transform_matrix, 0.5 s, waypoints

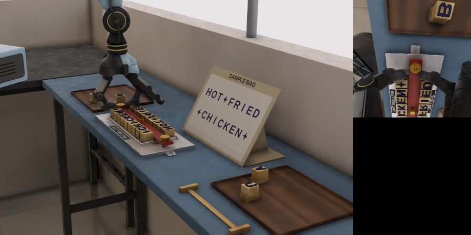R 544 -117 35, 2 -1 -100, 84 -54 2, 29, tips 0 -27 157, 30 122 159, 0 25 160, -30 125 157. Camera -700 -1039 535, 82 47 -33, 50 -87 0
matrix: 0.536 0.844 0.018 0.544 0.844 -0.536 -0.008 -0.117 0.002 0.020 -1.000 0.035; gripper: 0.029; thumb: 0.000 -0.027 0.157; index: 0.030 0.122 0.159; middle: 0.000 0.025 0.160; ring: -0.030 0.125 0.157

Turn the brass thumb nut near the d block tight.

matrix: 0.540 0.842 0.015 0.552 0.842 -0.540 -0.007 -0.123 0.003 0.016 -1.000 0.034; thumb: 0.000 -0.027 0.158; index: 0.030 0.125 0.157; ring: -0.030 0.124 0.157
